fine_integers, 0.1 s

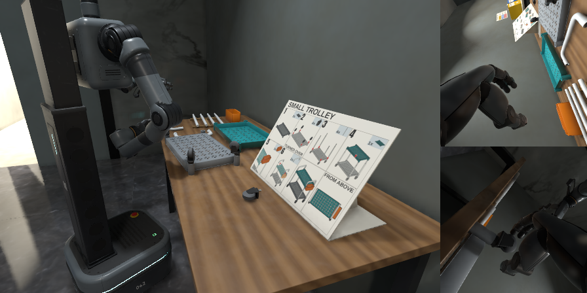R 284 -70 89, 86 -50 10, 49 86 9, 62, tips 17 8 123, 27 85 125, 6 90 125, -13 40 66. L 470 163 245, 90 -31 -31, 22 93 -28, 61, tips 17 -8 123, 27 -85 125, 6 -86 125, -13 -40 66. Base. Camera -319 -1105 413, 65 68 -35, 72 -69 0
28439,-7049,8919,4502,14158,-3561,6248,1718,823,12324,2702,8483,12488,560,8960,12467,-1311,4005,6582,46955,16300,24460,231,19140,-4303,6130,1676,-789,12350,2707,-8540,12480,560,-8599,12450,-1308,-3984,6624,0,0,0

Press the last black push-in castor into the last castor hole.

27647,-7745,12605,5244,13930,-3373,6302,1728,734,12323,2683,8589,12490,560,8710,12474,-1311,4005,6682,46941,16303,24465,231,19139,-4302,6157,1683,-756,12350,2677,-8474,12475,560,-8619,12453,-1321,-3994,6611,4,-2,-2
